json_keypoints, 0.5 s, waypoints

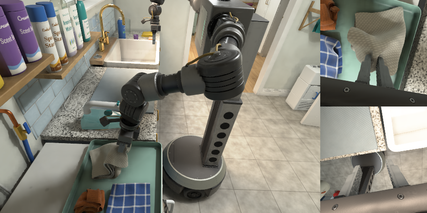R 406 -334 228, -1 17 -99, 5 -98 -17, 50. L 451 570 110, 27 2 -96, 5 -100 -1, 12. Base. Camera 300 1041 681, 2 -80 -61, -100 -6 5
{"right": {"points": [407.1, -354.4, 345.7, 404.9, -299.2, 233.5, 408.1, -368.4, 221.5]}, "left": {"points": [418.1, 567.8, 225.7, 451.7, 554.2, 110.2, 450.0, 586.5, 110.4]}, "base": [0.0, 0.0, 0.000]}

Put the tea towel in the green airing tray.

{"right": {"points": [406.8, -354.3, 345.5, 404.6, -299.0, 233.3, 407.8, -368.2, 221.2]}, "left": {"points": [338.8, 564.1, 153.1, 376.3, 553.1, 38.8, 374.6, 581.4, 39.1]}, "base": [0.0, 0.0, 0.001]}
